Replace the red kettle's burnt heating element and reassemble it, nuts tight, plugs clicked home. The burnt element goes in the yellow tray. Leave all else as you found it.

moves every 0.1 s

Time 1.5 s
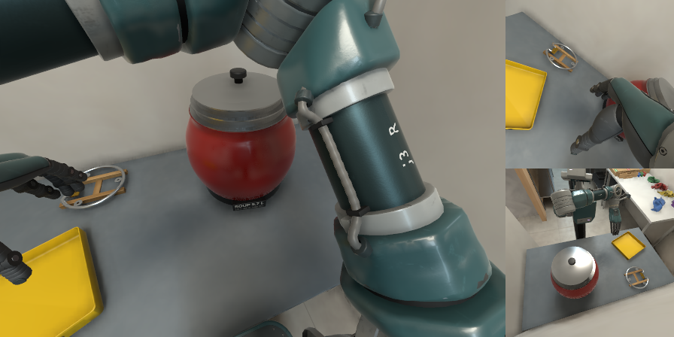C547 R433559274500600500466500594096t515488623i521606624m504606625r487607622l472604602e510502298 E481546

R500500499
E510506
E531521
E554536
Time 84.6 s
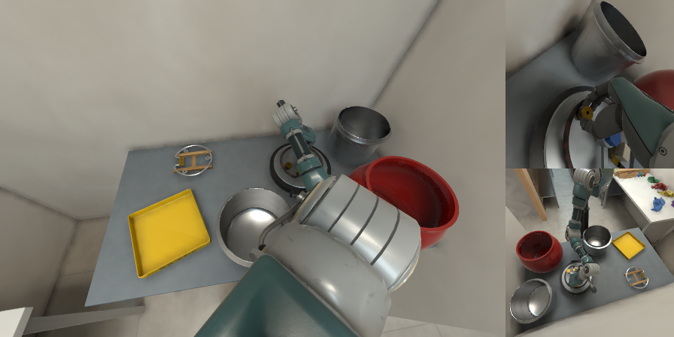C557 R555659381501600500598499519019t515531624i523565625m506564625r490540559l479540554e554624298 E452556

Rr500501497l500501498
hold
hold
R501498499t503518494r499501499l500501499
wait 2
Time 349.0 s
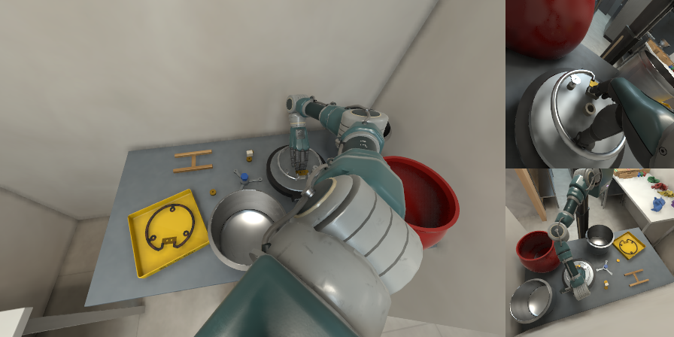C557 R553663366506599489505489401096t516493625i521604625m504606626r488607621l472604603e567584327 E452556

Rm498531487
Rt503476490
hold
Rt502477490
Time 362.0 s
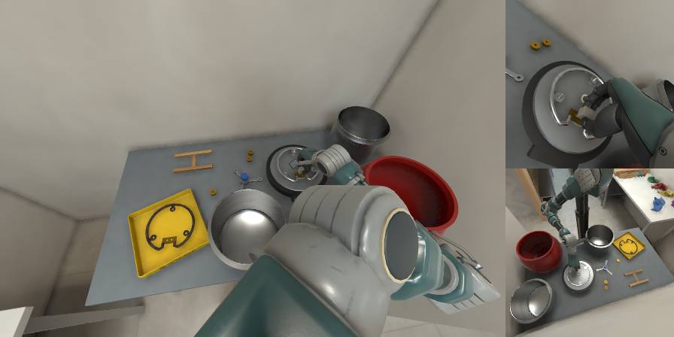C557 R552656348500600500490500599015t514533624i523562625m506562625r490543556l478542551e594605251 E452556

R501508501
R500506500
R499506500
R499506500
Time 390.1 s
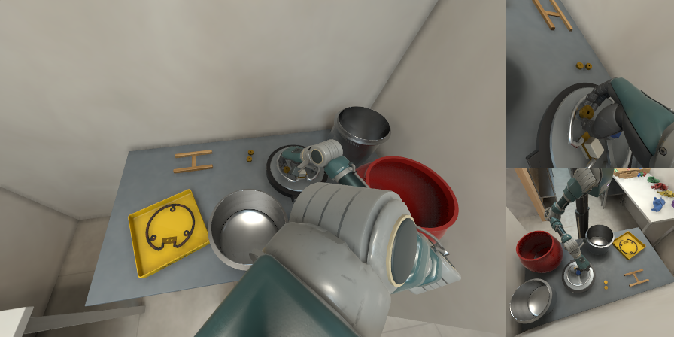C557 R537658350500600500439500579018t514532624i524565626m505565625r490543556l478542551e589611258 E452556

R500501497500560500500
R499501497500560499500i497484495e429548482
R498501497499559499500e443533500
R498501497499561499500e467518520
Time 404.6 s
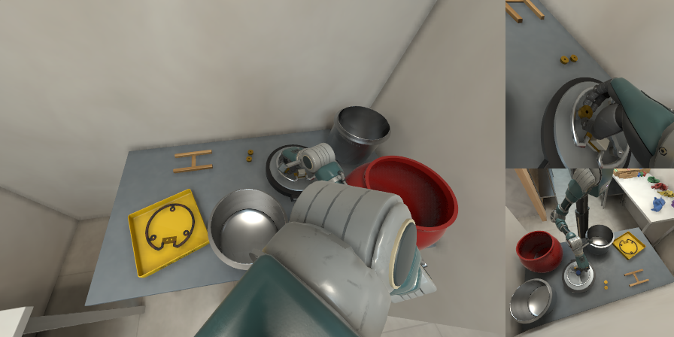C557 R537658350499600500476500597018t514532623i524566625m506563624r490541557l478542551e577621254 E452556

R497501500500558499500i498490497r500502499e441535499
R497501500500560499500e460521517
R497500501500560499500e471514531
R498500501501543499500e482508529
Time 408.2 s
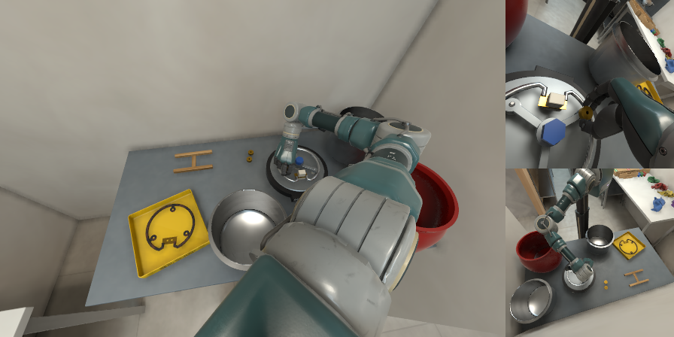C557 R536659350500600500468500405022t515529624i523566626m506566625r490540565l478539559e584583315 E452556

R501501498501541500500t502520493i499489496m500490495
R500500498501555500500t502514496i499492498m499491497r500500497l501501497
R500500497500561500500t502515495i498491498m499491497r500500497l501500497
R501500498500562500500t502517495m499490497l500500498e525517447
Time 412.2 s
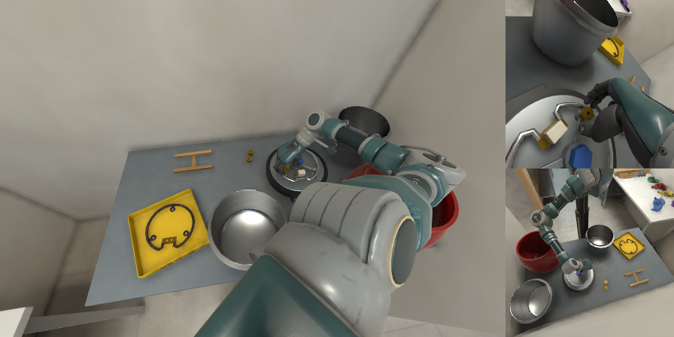C557 R536659350499600500416499446034t515522624i524572625m506571625r490540566l479539560e594588296 E452556

R499499501500438499500t500505500i500495500m500496500
R500498500500438499500i500491500
R501498500500451499500i500496500m500496500
Rt500504500i500498500m500496500
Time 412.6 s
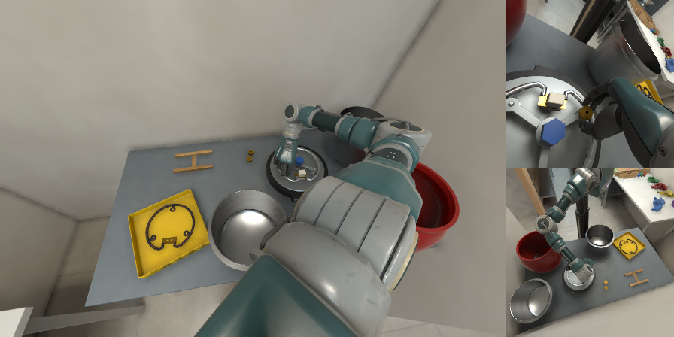C557 R536659350500600500476500403026t515527624i524568626m506567625r490540566l479539560e584582315 E452556

R501499499500499500500t500504500i499500499m500496500
R502500498500513500500i499499500m500501500
R501501498501528500500t500503499i499496499m500498499l500500499
R500501498501546500500t501510497i499492499m500494498r500501498l500500497
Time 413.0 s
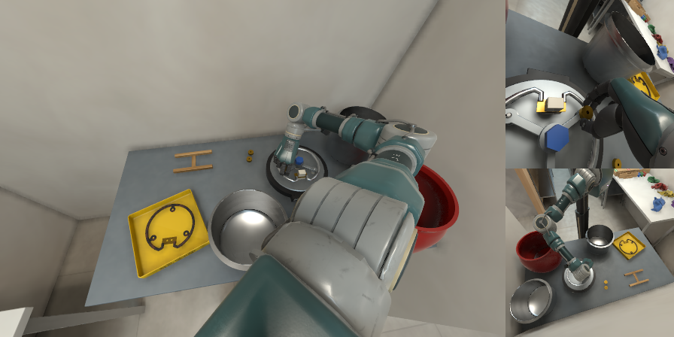C557 R536659350500600500452500412022t515530624i524567625m506567625r490540566l479539559e586582313 E452556

R501500497500558500500t502515495i499490498m500491497r500500497l501500497
R501500497500562501500t503517494i499490497m499492497r500500497
R501500497500562500500t504518494m499492497r500500497l501501497
R501500497501562500500r500500497e521513443
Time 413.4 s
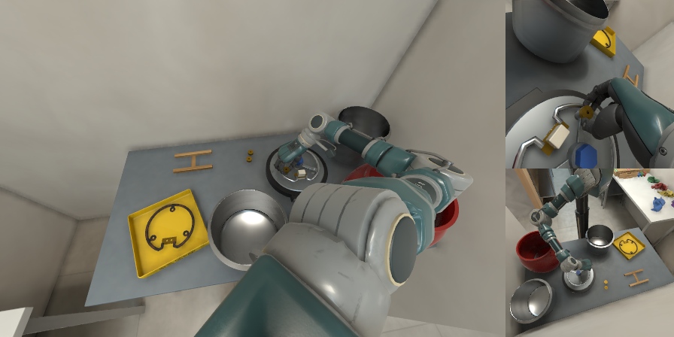C557 R537659350500600499402500480019t514532623i524566625m506565625r490540562l479540556e596588293 E452556

R501500497501562500500r500500497l500500498e513519441
R500500497501560500500i498490497r500500497l500500498e497539435
R500500497500559500500e479555434
R499501498500558500500t504516495r500501497l500501498e469553443
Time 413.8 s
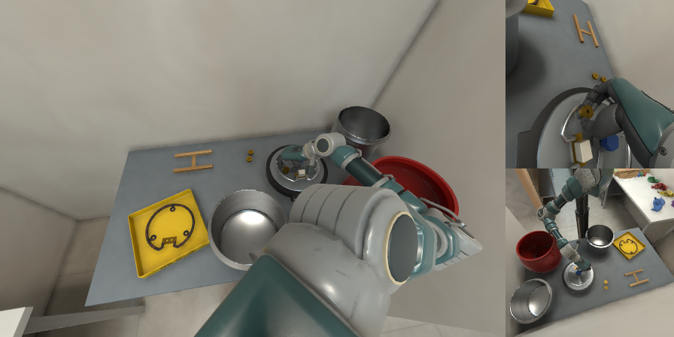C557 R537659350500600499420500560019t515533623i524567625m506565625r490540559l479540553e596602268 E452556

R499501498501558500500
R498501499501558499500e448552462
R498501499500559499500t502515495i498488497r500501499l500501499
R498500500500558500500e430547485
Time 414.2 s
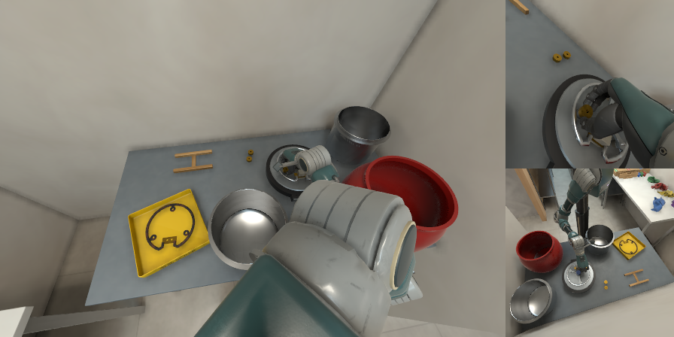C557 R537659350500600500478500598018t516532623i524567625m506564624r490541557l478541552e576622253 E452556

R498500500500558499500e445532502
R498500500499559499500t501516495r499501499e465519521
R498500500500558499500e476512533
R499499500501540499500
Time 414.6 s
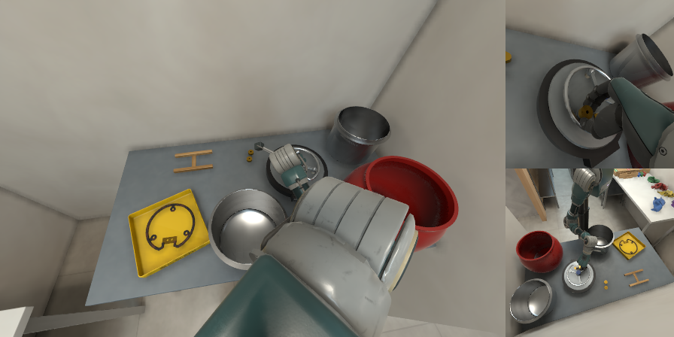C557 R537659350499600500557501582018t516531624i524566625m506563624r490542556l478542551e559632258 E452556

R500499500500518499500e492503514
Rt502518494m500495498r500501500
Rt502515495i499491498m501496499
Rt501513496i499493498m500497499
R500500500500498500500t500505499i499497499m500499499
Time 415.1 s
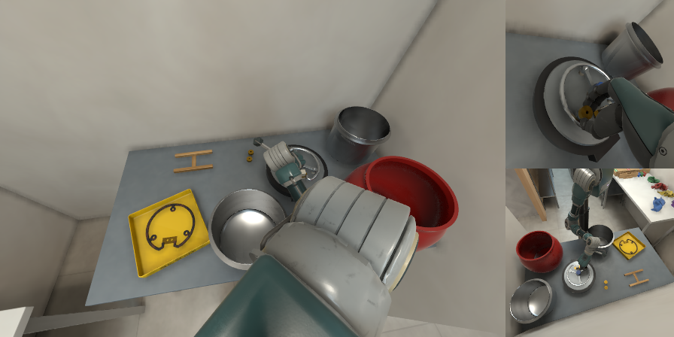C557 R537659350500600500569500572019t515531624i524565625m506564625r490543556l478542551e557633261 E452556

R500500499500496500500t500499500i499500500m499500500r500499500
R501500499500490500500t500499500i500501500m500501500
R501500499500481500500t500499500i500502500m500502500
R501500499500464500500t500498500i500502500m500503500
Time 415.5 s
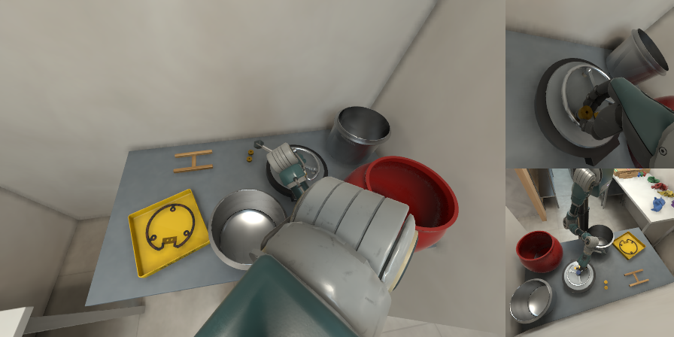C557 R537659350500600500559501581023t515528624i524567625m506565625r490542556l478542551e562631259 E452556

R501500500501448500500t500495500i500505500m500505500r500500501l500500501e565462491
R501499499501440500500t500494500m500505500r500499502
R500499499500438501500t500496500i500502500r500499506l501498505
R499499499500442501500m501502501r500499504l500499503
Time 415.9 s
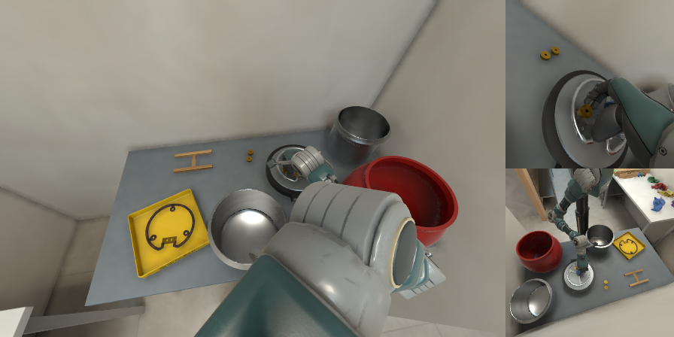C557 R537659350501600500496500600033t515523624i524572625m506570625r490541558l478541552e588612259 E452556

R499498500501448501500l501497504
R498498500501453501500r500500502l501498503
R498499500500458501500l501499503
R499499501500462500500r500500502e508458543
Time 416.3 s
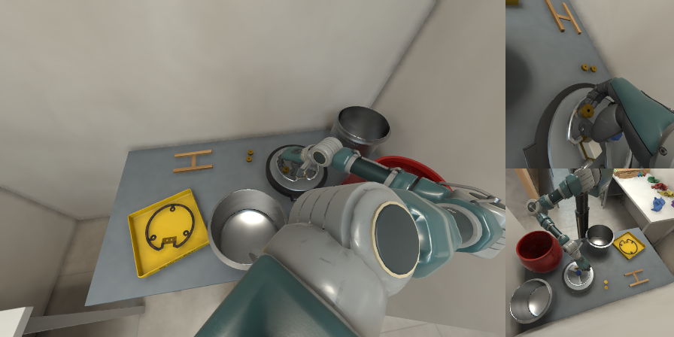C557 R537659349501600500426500568034t515522624i524572626m506571625r490541563l479538558e604584275 E452556

R499499502500463500500r500500502e496496522
R499499501500459501500r500500502l500500501e486529509
R498499499500453501500r500500502e479540512
R497499499500448501500
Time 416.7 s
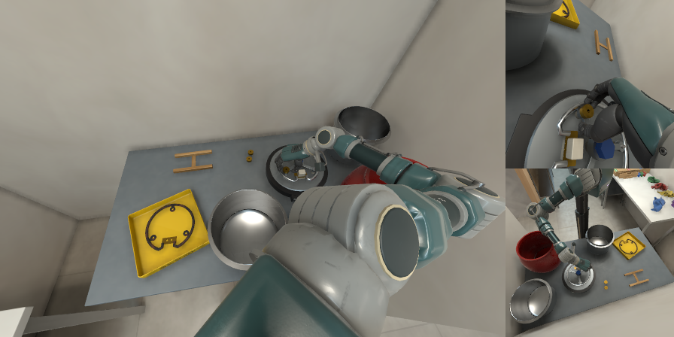C557 R537659350500600500401500517034t515522624i524571626m507571625r490541565l479538559e601589282 E452556

R497499500500443500500
R498499501500439499500
R499499501500437499500
R499498501500437499500t500504500i500495500m500495500
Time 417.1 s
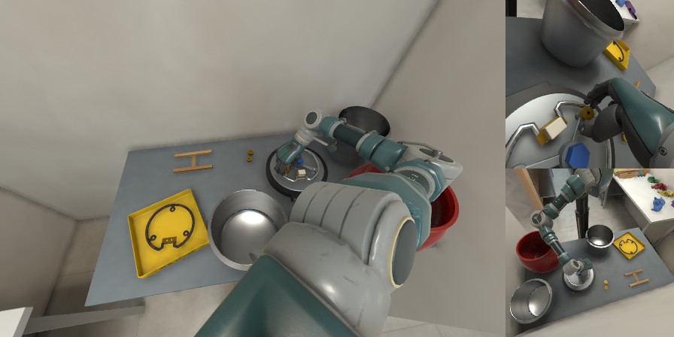C557 R536659350500600500421500438034t515522624i524571626m507571625r490541566l479538559e592586302 E452556

R499498500500438499500
R500498500500450499500t500504500i500494500m500494500
R501498499500474500500t500504500i500494500m500495500
R502499498500497500500i500499499m500499499
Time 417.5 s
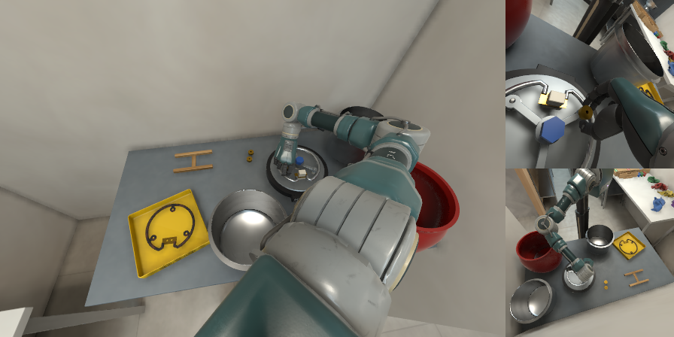C557 R536659350500600500476500403025t515527624i524567626m506566626r490541566l479538559e584582315 E452556

R502500498500512500500t500504500i500499499m500500499
R501501499500527500500t500503499i499495499m500496498
R500501498500544500500t501510497i499491498m500491497r500500498l500501498
R500500498500557500500t502517494i498488497m499487496r500500497l501500497
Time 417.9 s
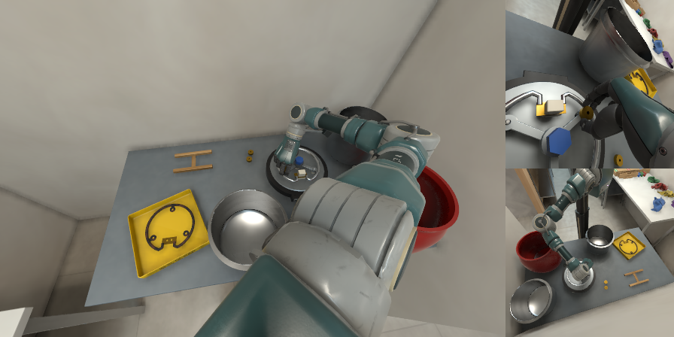C557 R536659350500600500445500416021t515530624i524564625m507566625r490541565l479539559e588583310 E452556

R501500498501562500500t502519494i498489497m499487496r500500497l501501497
R501500498501563500500m499489496r500500497l501501497
R502500498501563500500r500500497
R502501499500562500500r500500497l500500498
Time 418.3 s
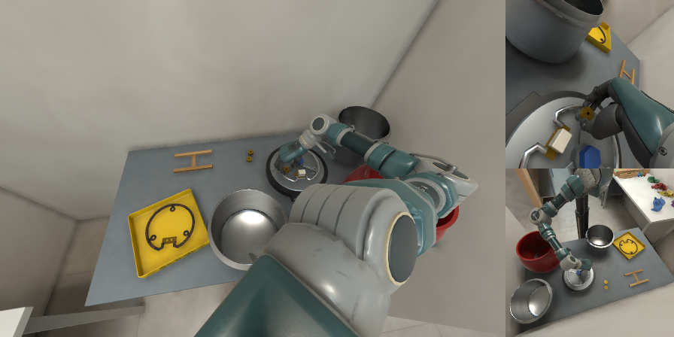C557 R537659350500600500401500488019t515530624i524563625m506565625r490541561l479540555e598590288 E452556

R501501499500560500500r500500497l500500498e500534437
R501501499501559500500e480554433
R501501498501559500500i498489496m500488495r500501497l500501498e469556439
R501501498500558499500e462549451
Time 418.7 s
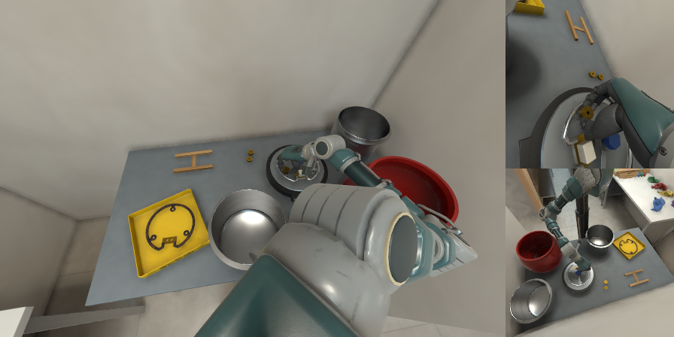C557 R537659350499600500425499566019t516531624i524564626m506566626r490541558l479540553e593607263 E452556

R501501499500558499500
R500501499500559499500
R500501499500559499500t499517494r499501499l500501499
R500501498499558499500e440536499
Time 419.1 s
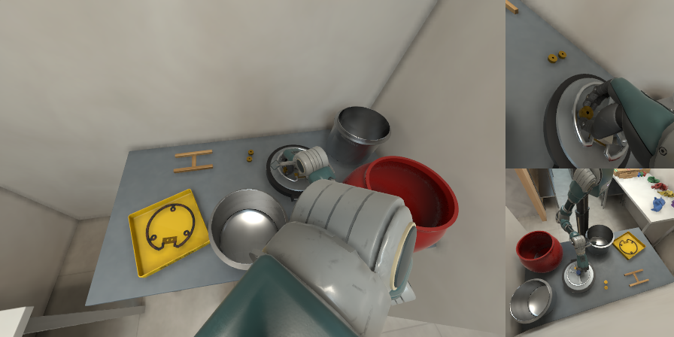C557 R537659350499600500486500599019t517531624i524565625m507565625r490541557l478541552e570626251 E452556

R500501498499559499500e467518519
R500500499499559498500e478511533
R501500498500542498500e481508527
R501499498500520499500
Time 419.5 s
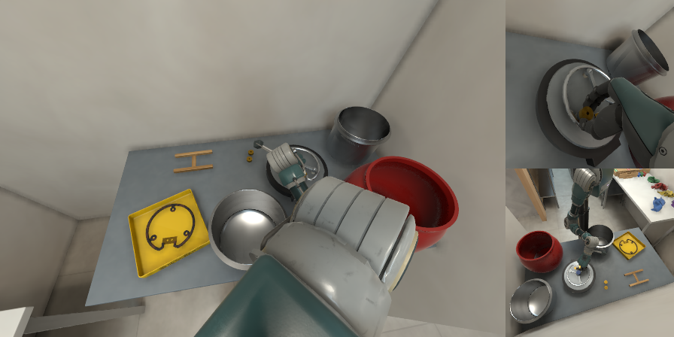C557 R537659350499600501566500575019t516529624i523563625m507564625r490542556l478542551e558633259 E452556

Rt500519494i499491498m499490497r500501500
R501500497
Rt499517495i499492498m499492497
R500500498499498499500t499507499i499497499m500497499
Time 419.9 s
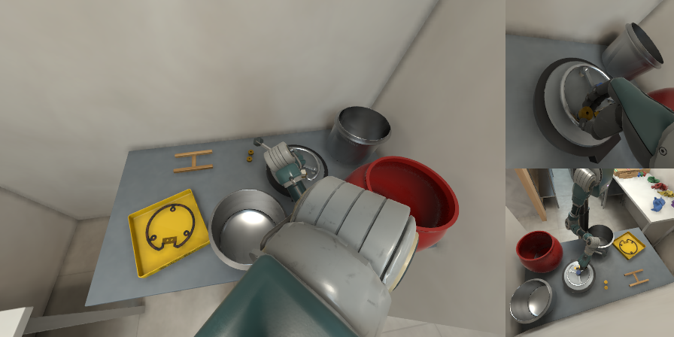C557 R537659350499600501569500572019t516529624i524563625m506564625r490543556l478542551e557633260 E452556

R501500499499497499500t500499500i499500500m501500500r500499500
R501500499499491500500t500499500i499501500m501501500
R501501498500482500500t500499499i500502499m500502499
R501501498500465500500t499499499i500503499m500503499e545479490
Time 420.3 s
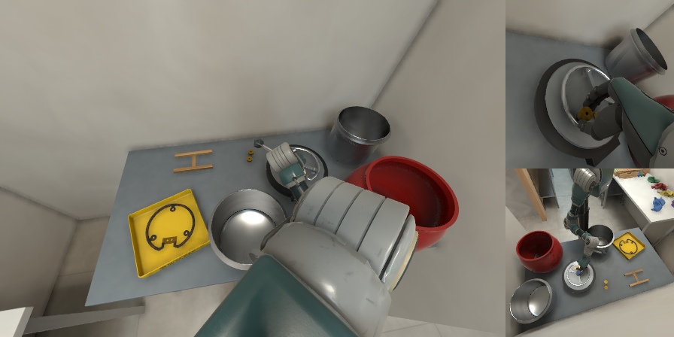C557 R537659350500600500560500580024t517526624i524565625m507565625r490542556l478542551e560632259 E452556

R501500499500449499500t499497500i500505500m500505500
R500499499500439500500t498495500i500505500m500505500r500498503l500499501
R499500499500436501500t499497500r500499506l501498505e576434512
R498499499500440501500i500502500r500499505l500498504
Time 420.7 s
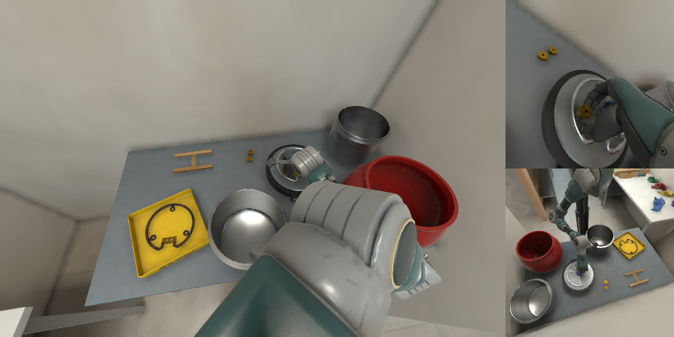C557 R537659350501600500488500599033t515522624i524570625m507571625r490540559l478540553e587613258 E452556

R498498500500446501500l501498504
R497498500500452501500t500500501r500500502l501498503
R497499500500457501500r500500502
R498500500500461500500r500500502l500500502e510456541
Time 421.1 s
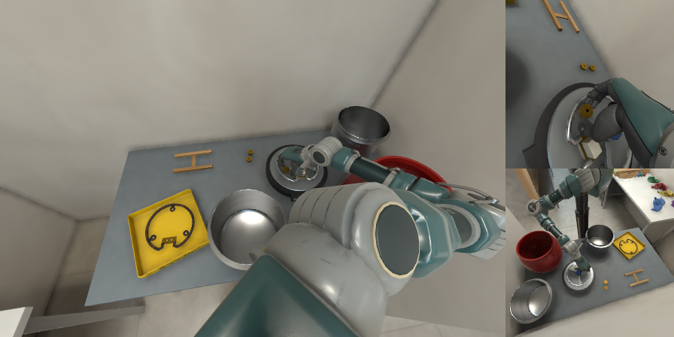C557 R537659350500600500428501569034t515522625i524572625m507571625r490540563l479538557e604585275 E452556

R499499501500462500500r500500502e497493523
R498499500500459501500r500500502e487526510
R497498499500454501500l500501501e482530516
R497499499500449501500r500500501
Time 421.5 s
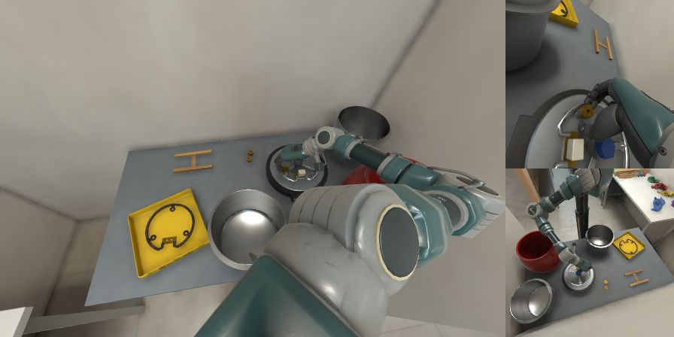C557 R537659350500600500402500519034t515522625i524571625m507571625r490540565l478538559e601588282 E452556

R498499501500443500500
R498500501500439500500
R498499501500437499500e474481560
R499498500500438499500t500506499i500497500m499496500
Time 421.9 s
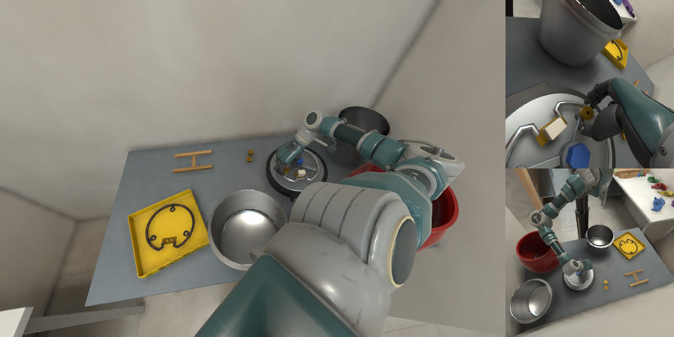C557 R536660350500600500420500440034t515522625i524571625m507571625r490540566l478539559e592585303 E452556

R500498500500438499500i500491500
R501498500500447500500t500505500i500496501m500496501
R501498500500471500500t500503500i500496500m500496500
R501499499500495500500t500503500i500500499m500495500
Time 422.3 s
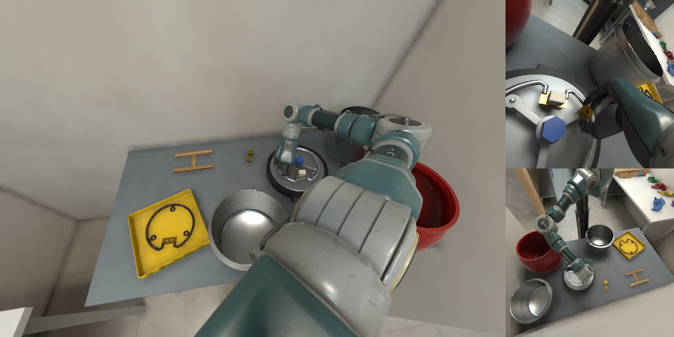C557 R536659350499600500477500403024t515528624i524568626m506567626r490540566l478539559e584581316 E452556

R502500499501511499500i499495499m500498499
R501500499501525500500t501510497i499491498m500495498r500500498l501500498
R501500498501541500500t502519494i498487497m500490496r500500497
R501501498500554500500t503522492i498486496m499488495r500500497l501501497
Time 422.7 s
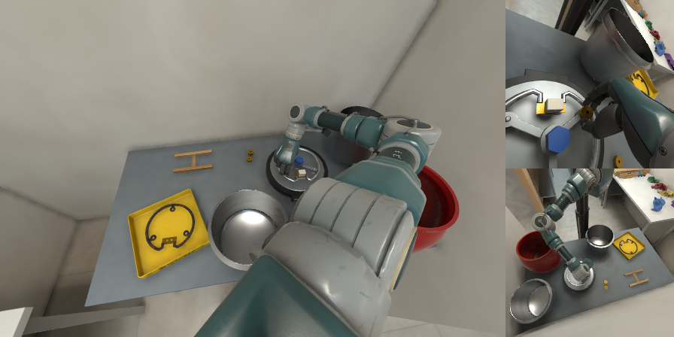C557 R536659350500600500448500415020t515531624i524566626m506565625r490540564l479539558e588580312 E452556

R501500498500560500500t503523492i498485496m499488495r500500497
R501500498500562500500r500500497l501500498
R501500498501563500500m500489496r500500497l500500498
R501501498501563500500t504523491r500500497l500500498e515525436
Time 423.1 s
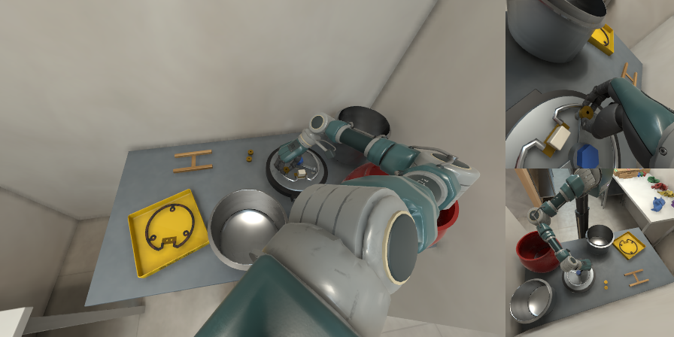C557 R537659350501600499401500483018t514531624i525565626m506564625r490540561l479540555e598586291 E452556

R501501498501560500500e501540432
R501501498501558500500r500501497l500501498e489546436
R500501499501557500500e483542445
R500501499500556500500e475541454
